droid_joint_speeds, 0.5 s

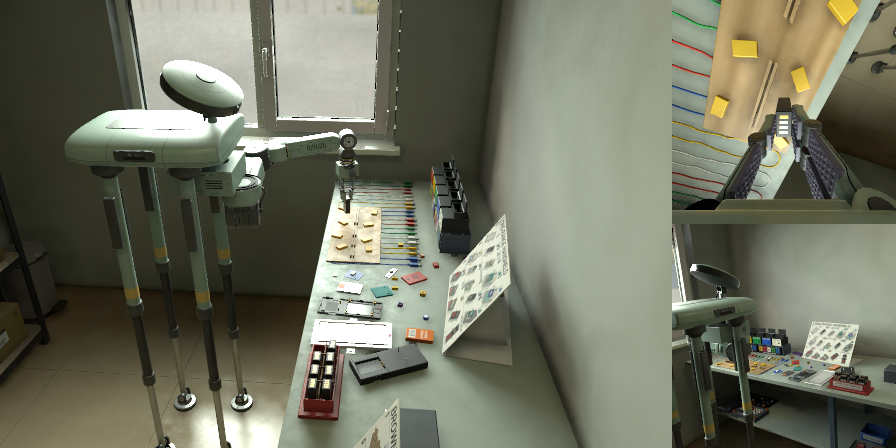R joints -98 98 84 86 83 97 82, 551 466 881, 0 0 -100, -94 -34 0, 19. Torso joints 608. Base. Camera 639 -1603 1809, -6 89 -46, 100 6 0

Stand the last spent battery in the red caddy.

[-0.10, 0.08, -0.17, 0.76, -0.21, 0.01, -0.61, 0.88, 0.000, 0.000, 0.000, 0.000]
